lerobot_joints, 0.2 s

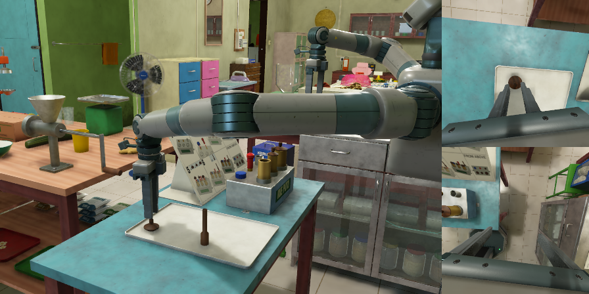R joints 124 60 -104 113 -68 98 -128, 505 -352 320, 0 0 -100, 0 -100 0, 128. L joints 93 48 -108 69 -82 76 -142, 702 460 62, 0 0 -100, 33 -95 0, 31. Torso joints 636. Base. Camera -25 1260 550, 50 -82 -26, -85 -53 2
{"right_j1.pos": 124.4, "right_j2.pos": 60.1, "right_j3.pos": -104.2, "right_j4.pos": 112.8, "right_j5.pos": -68.4, "right_j6.pos": 98.1, "right_j7.pos": -127.9, "right_grip.pos": 100, "left_j1.pos": 93.4, "left_j2.pos": 48.2, "left_j3.pos": -108.5, "left_j4.pos": 68.9, "left_j5.pos": -81.9, "left_j6.pos": 76.0, "left_j7.pos": -141.6, "left_grip.pos": 24, "t1.pos": 636.4, "forward.pos": 0.0, "left.pos": 0.0, "turn_left.pos": 0.0}

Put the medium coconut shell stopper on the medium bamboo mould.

{"right_j1.pos": 124.4, "right_j2.pos": 60.1, "right_j3.pos": -104.2, "right_j4.pos": 112.8, "right_j5.pos": -68.4, "right_j6.pos": 98.1, "right_j7.pos": -127.9, "right_grip.pos": 100, "left_j1.pos": 92.1, "left_j2.pos": 47.8, "left_j3.pos": -108.5, "left_j4.pos": 68.2, "left_j5.pos": -82.2, "left_j6.pos": 74.8, "left_j7.pos": -141.9, "left_grip.pos": 24, "t1.pos": 636.4, "forward.pos": 0.0, "left.pos": 0.1, "turn_left.pos": 0.0}
